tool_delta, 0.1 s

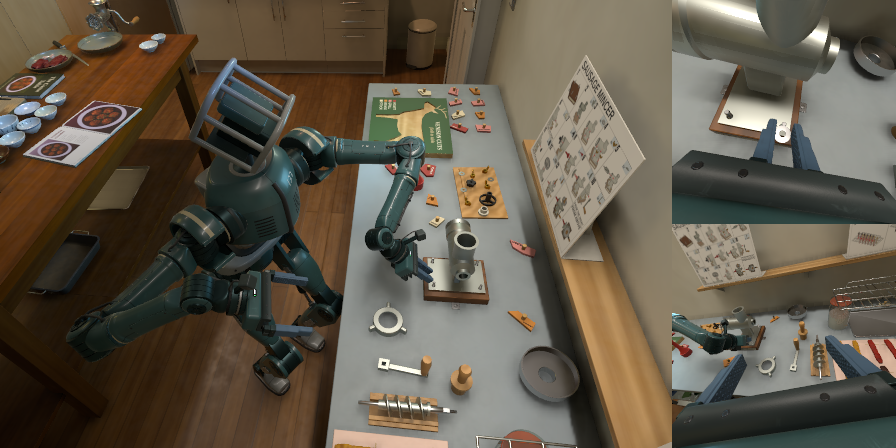R -104 747 479, 91 40 11, 12 0 -99, 110. L 221 1026 752, 70 71 -8, -11 0 -99, 21. Base. Camera 1118, -4 73 69, 100 5 0

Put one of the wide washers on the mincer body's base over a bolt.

R500500500 L504500507500500500497 B500500500
